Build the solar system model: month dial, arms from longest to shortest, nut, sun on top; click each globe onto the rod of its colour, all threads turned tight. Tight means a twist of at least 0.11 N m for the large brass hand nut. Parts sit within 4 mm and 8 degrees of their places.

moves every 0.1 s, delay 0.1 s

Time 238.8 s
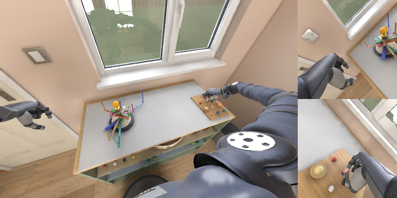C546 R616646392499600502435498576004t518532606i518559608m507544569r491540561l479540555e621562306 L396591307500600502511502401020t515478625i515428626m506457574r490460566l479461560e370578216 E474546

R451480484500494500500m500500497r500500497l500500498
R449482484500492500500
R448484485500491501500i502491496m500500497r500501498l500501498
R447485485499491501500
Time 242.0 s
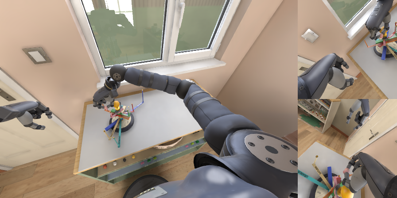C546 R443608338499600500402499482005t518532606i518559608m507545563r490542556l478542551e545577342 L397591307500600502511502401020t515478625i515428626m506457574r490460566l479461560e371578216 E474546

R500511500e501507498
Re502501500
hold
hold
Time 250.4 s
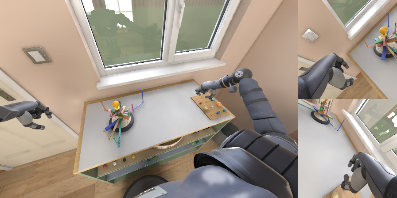C546 R593619371498600501417498556015t517526606i517568607m506544575r490540566l479539559e619596286 L396591307500600502511502401020t515478625i515428626m506457574r490460566l479461560e370578216 E474546

R545530510500509499500
R543532510500507499500
R542533509500505500500
R538534508501504499500
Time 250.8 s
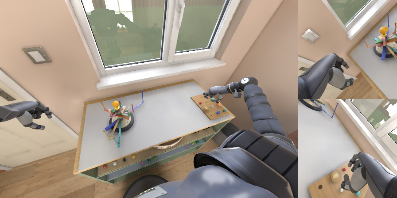C546 R612632376498600501424498565015t517526606i517568607m506544575r490540566l479539559e618598286 L396591307500600502511502401020t515478625i515428626m506457574r490460566l479461560e370578216 E474546

R533535507
R523531505
R511523503
R503513501500500500500
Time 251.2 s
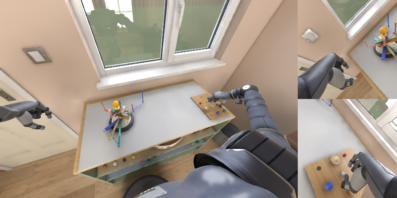C546 R625646378498600502426498567015t517526606i517568607m506544575r490540566l479539559e616598291 L396591307500600502511502401020t515478625i515428626m506457574r490460566l479461560e370578216 E474546

R500505500
hold
R500500500
hold
R500503500
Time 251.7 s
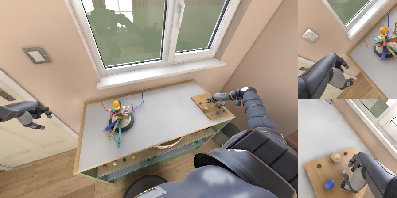C546 R625649379498600502426498567015t517526606i517568607m506544575r490540566l479539559e615598293 L396591307500600502511502401020t515478625i515428626m506457574r490460566l479461560e370578216 E474546

R499507500
R499510500
R500510500
R500507500
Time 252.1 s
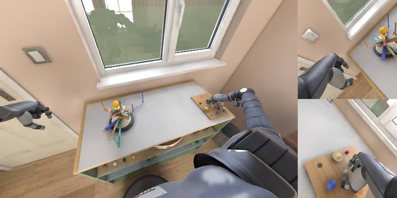C546 R625652379498600502426498567015t517526606i517568607m506544575r490540566l479539559e614599293 L396591307500600502511502401020t515478625i515428626m506457574r490460566l479461560e370578216 E474546

hold
hold
Rt501504500i501495500
hold
Rt500504500
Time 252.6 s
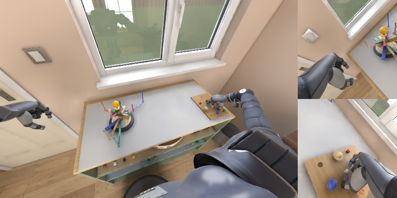C546 R625653379498600502426498567014t517527606i517567607m506544575r490540566l479539559e614599293 L396591307500600502511502401020t515478625i515428626m506457574r490460566l479461560e370578216 E474546

Ri500495500
Rt500502500
Rt500502500i500495500
Rt500503500i500495500
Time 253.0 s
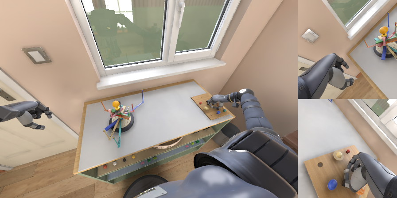C546 R625653379498600502426498567007t517531606i518561608m506544574r490540566l479539559e614599293 L396591307500600502511502401020t515478625i515428626m506457574r490460566l479461560e370578216 E474546

Rt500503500i501495500
Rt501500500i500499500
Rt501502499i501497498m500500499r500500499l500500499
Rt501505497i501495496m500500497r500500497l500500497
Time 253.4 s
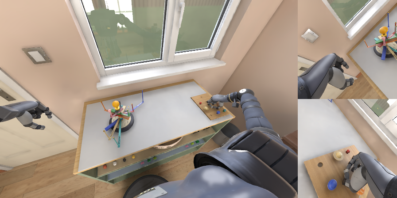C546 R625653379498600502426498567004t518532606i518558608m506544574r490540566l479539559e614599293 L396591307500600502511502401020t515478625i515428626m506457574r490460566l479461560e370578216 E474546

Rt500507497i501493496
R500498500t500506497m500500497r500500497
R500489500t500507497i501493497m500500497r500500497l501501498
R495479499i501492497m500500497r500500497l501501498e507493492
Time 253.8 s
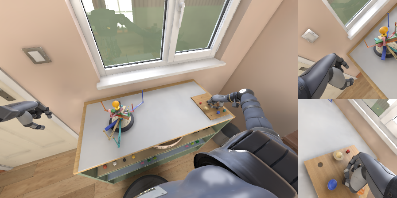C546 R625653379498600502426498567002t518534606i519557607m506544571r490540563l479539557e614599293 L396591307500600502511502401020t515478625i515428626m506457574r490460566l479461560e370578216 E474546

R478476495m500500497r500500497l501501498
R460478492m500500497r500500497l500500498
R451481490
R449483490m500500497r500501497l500500498
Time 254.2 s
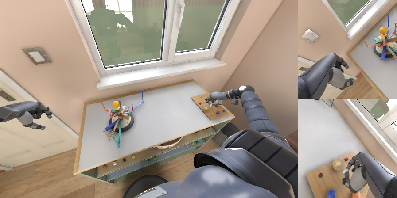C546 R616644377499600502426498567002t518534606i518557608m506544567r490540560l479540554e616600287 L396591307500600502511502401020t515478625i515428626m506457574r490460566l479461560e370578216 E474546

R448485490
R447485490m500500497l500501498
R447486489
R447486489m500501498r499501499l500501499
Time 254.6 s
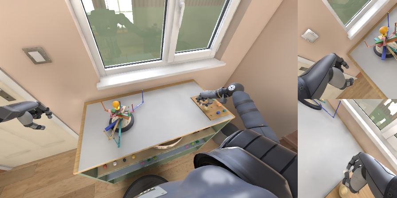C546 R593637372499600502426498567002t518534606i518557608m506544564r491541557l479540552e615604280 L396591307500600502511502401020t515478625i515428626m506457574r490460566l479461560e370578216 E474546

R447486490
R448486490
R448486490r500502499
R448486490
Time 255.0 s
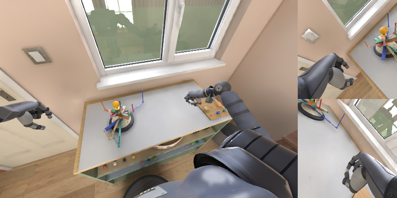C546 R568630367499600502426498567002t518534606i518557608m506545562r490542556l478541551e613606282 L396591307500600502511502401020t515478625i515428626m506457574r490460566l479461560e370578216 E474546

R448486490
R447487489
R447486489
R448486490
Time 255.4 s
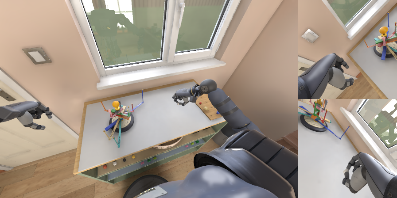C546 R545625362499600502426498567002t518534606i518557608m506545562r490543556l478541551e610605291 L396591307500600502511502401020t515478625i515428626m506457574r490460566l479461560e370578216 E474546

R448486490
R448486490e472508532
R447486489e464512532
R447487489e458512532
